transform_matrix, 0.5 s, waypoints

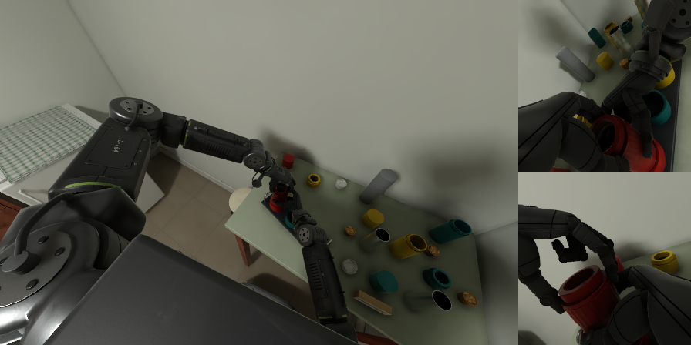R 478 94 90, 20 92 -35, 98 -21 0, 50, tips 14 7 104, 20 70 106, 5 71 105, -9 36 47, -18 35 42. L 479 94 131, -1 1 -100, -41 91 1, 51, tips 16 -8 105, 19 -72 105, 4 -71 105, -9 -36 47, -18 -35 43. Base. Head 23 52. Camera 123 31 679, 57 24 -78, 39 -92 0
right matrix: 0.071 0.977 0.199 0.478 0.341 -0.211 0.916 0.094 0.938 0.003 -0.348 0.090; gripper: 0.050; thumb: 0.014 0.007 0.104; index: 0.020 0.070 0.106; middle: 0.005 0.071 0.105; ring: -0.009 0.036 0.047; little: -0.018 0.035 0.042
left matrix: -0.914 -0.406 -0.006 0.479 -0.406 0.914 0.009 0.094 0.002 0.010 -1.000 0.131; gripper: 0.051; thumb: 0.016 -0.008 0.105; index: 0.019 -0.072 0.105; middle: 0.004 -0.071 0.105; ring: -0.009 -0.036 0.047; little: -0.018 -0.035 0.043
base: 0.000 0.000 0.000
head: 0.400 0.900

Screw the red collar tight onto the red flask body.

right matrix: 0.070 0.980 0.188 0.478 0.340 -0.200 0.919 0.094 0.938 0.000 -0.347 0.090; gripper: 0.035; thumb: 0.014 0.039 0.098; index: 0.018 0.055 0.104; middle: 0.005 0.057 0.102; ring: -0.009 0.037 0.047
left matrix: -0.970 -0.242 -0.005 0.479 -0.242 0.970 0.006 0.094 0.004 0.007 -1.000 0.130; gripper: 0.036; thumb: 0.007 -0.045 0.094; index: 0.019 -0.050 0.102; middle: 0.005 -0.053 0.101; ring: -0.009 -0.037 0.047
